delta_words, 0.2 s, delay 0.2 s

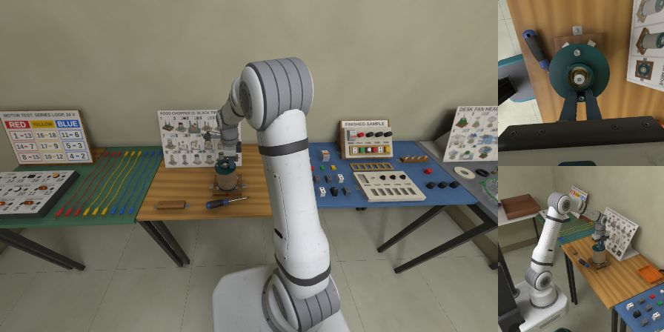R -75 554 564, 0 100 0, -3 0 100, 13. Base. Camera 710, 0 71 71, 100 0 0

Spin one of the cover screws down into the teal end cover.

R right 18 away 3 tipaway 0 B500500500
